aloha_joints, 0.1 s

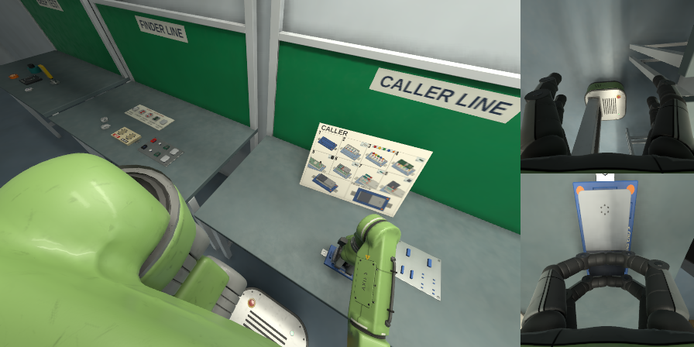R joints -14 -29 56 84 124 143 -42, 399 -119 40, 1 0 -100, -100 0 -1, 0, tips 18 -6 128, 18 4 128, -18 5 128, -18 -6 128. L joints 93 -21 77 54 56 -143 137, 60 597 95, 0 0 -100, 99 -11 0, 126, tips 18 74 147, 18 -74 147, -18 -74 147, -18 74 147. Torso joints 709. Base. Camera 93 42 750, 53 32 -78, 52 -85 0
[1.619, -0.361, 1.348, 0.938, 0.979, -2.494, 2.397, 1.00, 0.018, 0.074, 0.147, 0.018, -0.074, 0.147, -0.018, -0.074, 0.147, -0.018, 0.074, 0.147, -0.237, -0.504, 0.982, 1.458, 2.168, 2.487, -0.737, 0.00, 0.018, -0.006, 0.128, 0.018, 0.004, 0.128, -0.018, 0.005, 0.128, -0.018, -0.006, 0.128, 0.709, 0.000, 0.000, 0.000]

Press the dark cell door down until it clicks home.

[1.616, -0.364, 1.354, 0.938, 0.981, -2.498, 2.403, 1.00, 0.018, 0.074, 0.147, 0.018, -0.074, 0.147, -0.018, -0.074, 0.147, -0.018, 0.074, 0.147, -0.236, -0.490, 0.938, 1.458, 2.197, 2.450, -0.710, 0.00, 0.018, 0.015, 0.111, 0.018, -0.027, 0.098, -0.018, -0.027, 0.098, -0.018, 0.025, 0.100, 0.708, 0.000, 0.000, 0.000]
